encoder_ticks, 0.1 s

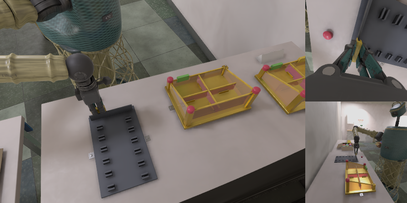R joints 133 72 39 137 -89 -75 -1, 491 -330 81, 1 0 -100, 87 -49 1, 11. Torso joints 653. Base. Camera 953 -491 736, -40 42 -82, 74 68 -1
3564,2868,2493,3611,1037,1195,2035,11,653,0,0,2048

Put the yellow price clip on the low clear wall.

3559,2810,2531,3603,1082,1203,2065,0,653,0,0,2048
